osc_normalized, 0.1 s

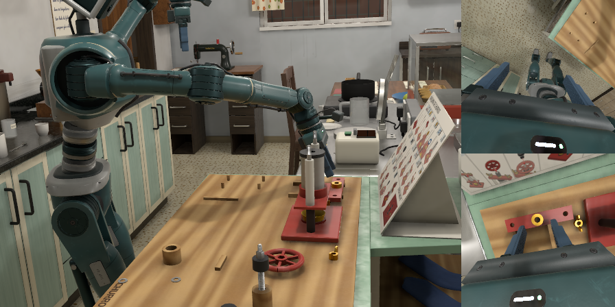R 672 -230 966, 36 -15 -92, -37 -93 0, 50. L 316 157 1295, 0 0 -100, 0 -100 0, 110. Base. Camera 243 -1668 1442, 11 96 -27, 99 -13 -6

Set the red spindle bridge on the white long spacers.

[-0.001, 0.000, -0.006, 0.000, 0.000, 0.000, 0.07, 0.000, 0.000, 0.000, 0.000, 0.000, 0.000, -1.00, 0.000, 0.000, 0.000]
